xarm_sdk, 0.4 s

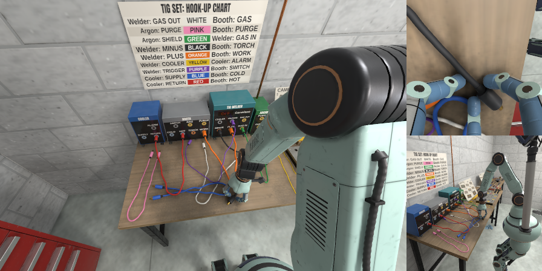R 304 21 17, -4 8 -100, -83 55 8, 28, tips 0 -21 147, 19 11 147, -19 11 146. Base. Head -8 46. Camera 52 199 685, 69 -10 -72, -14 -99 0
arm.set_servo_cartesian([304.0, 20.8, 16.7, 175.4, 2.4, -123.5])
arm.set_gripper_position(165)
arm.move_thumb(0.0, -21.4, 146.5)
arm.move_index(18.7, 11.2, 146.5)
arm.move_middle(-19.4, 10.7, 146.4)
base.move(0.0, 0.0, 0.0)
head.move(-7.9, 46.0)

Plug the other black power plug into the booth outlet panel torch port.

arm.set_servo_cartesian([302.7, 19.9, 18.0, 171.6, 4.3, -119.8])
arm.set_gripper_position(85)
arm.move_thumb(0.0, -13.3, 146.5)
arm.move_index(13.3, 7.6, 146.5)
arm.move_middle(-15.4, 9.1, 146.5)
base.move(0.1, 0.1, 0.0)
